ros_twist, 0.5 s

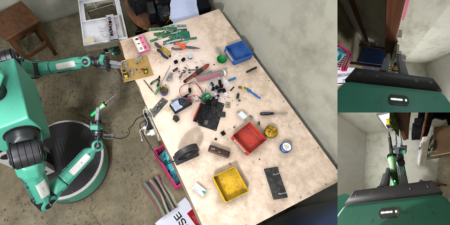R 377 10 679, 44 84 33, 25 23 -94, 21. L 596 212 741, 82 -57 1, -1 0 100, 20. Base. Camera 462 -754 1997, 19 39 -90, 91 -42 1

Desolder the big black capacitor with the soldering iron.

right_twist: {linear: {x: 0.029, y: 0.050, z: 0.002}, angular: {x: 0.00, y: 0.00, z: 0.00}}
right_gripper: {position: 0.000}
left_twist: {linear: {x: -0.067, y: 0.043, z: 0.046}, angular: {x: 0.54, y: 0.00, z: -0.15}}
left_gripper: {position: 0.020}
cmd_vel: {linear: {x: 0.000, y: 0.000}, angular: {z: 0.000}}
